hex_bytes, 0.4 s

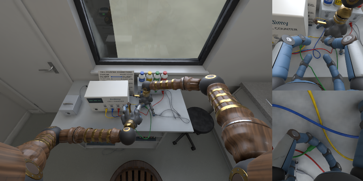R 83 909 563, 0 100 0, 80 0 60, 0, tips 0 -9 162, 130 0 169, 0 10 162, -130 0 169. L -20 706 399, 7 57 82, 64 -66 40, 56, tips 0 38 179, 38 0 179, 0 -38 179, -38 0 179. Base. Head 0 50. Camera 1745, 0 77 64, 100 0 0

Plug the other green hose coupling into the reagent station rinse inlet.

7FA8056AF800800800FFF80080080079D8008317F580080C85980082E801800805800800800B6A800800800800800800800800800800800800800800800800800
